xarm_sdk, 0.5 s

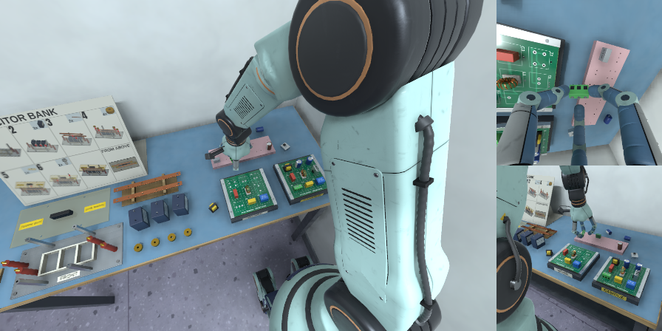R 452 117 895, 23 -1 -97, 94 -26 22, 31, tips 0 -25 147, 21 12 146, -19 11 145. Base. Camera 41 191 1489, 52 -15 -84, -28 -96 0
arm.set_servo_cartesian([451.8, 117.2, 895.2, 167.1, -3.1, 75.1])
arm.set_gripper_position(187)
arm.move_thumb(0.0, -25.2, 146.8)
arm.move_index(20.9, 11.8, 146.1)
arm.move_middle(-18.7, 10.9, 145.2)
base.move(0.0, 0.0, 0.0)

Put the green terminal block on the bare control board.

arm.set_servo_cartesian([440.7, 138.9, 896.7, 162.7, 13.5, 125.3])
arm.set_gripper_position(97)
arm.move_thumb(0.0, -22.2, 145.8)
arm.move_index(18.3, 9.1, 145.2)
arm.move_middle(-18.8, 11.0, 145.3)
